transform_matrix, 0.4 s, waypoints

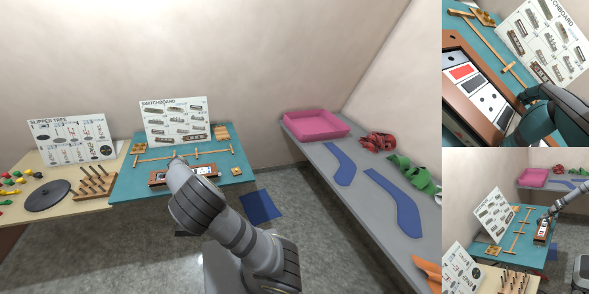R 511 256 61, -1 -2 -100, 100 0 -1, 81, tips 12 -10 103, 18 84 105, 3 84 105. Base. Head -10 44. Camera 21 145 695, 71 -13 -69, -17 -98 0
matrix: -0.005 1.000 -0.005 0.511 1.000 0.004 -0.021 0.256 -0.021 -0.005 -1.000 0.061; gripper: 0.081; thumb: 0.012 -0.010 0.103; index: 0.018 0.084 0.105; middle: 0.003 0.084 0.105
base: 0.000 0.000 0.000
head: -0.173 0.766

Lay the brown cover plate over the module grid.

matrix: -0.004 1.000 -0.005 0.511 1.000 0.004 -0.021 0.255 -0.021 -0.005 -1.000 0.056; gripper: 0.067; thumb: 0.013 0.002 0.107; index: 0.017 0.073 0.107; middle: 0.003 0.082 0.105
